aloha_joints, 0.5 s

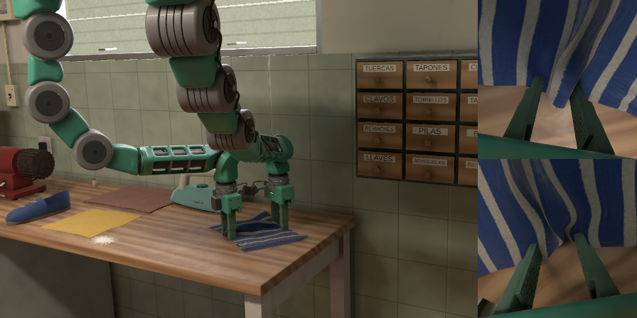R joints -18 35 0 42 153 92 17, 550 -59 4, 1 0 -100, 44 90 0, 44. L joints -28 -7 29 62 148 102 150, 398 21 3, 1 0 -100, -45 -89 0, 35. Torso joints 507. Base. Camera -844 -1056 579, 76 62 -20, 63 -78 -5
[-0.496, -0.116, 0.513, 1.088, 2.587, 1.783, 2.620, 0.34, -0.314, 0.615, -0.004, 0.734, 2.664, 1.597, 0.301, 0.43, 0.507, 0.000, 0.000, 0.000]

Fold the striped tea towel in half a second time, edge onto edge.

[-0.497, -0.131, 0.531, 1.107, 2.573, 1.812, 2.608, 0.28, -0.319, 0.572, 0.024, 0.787, 2.643, 1.647, 0.286, 0.39, 0.507, 0.000, 0.000, 0.000]
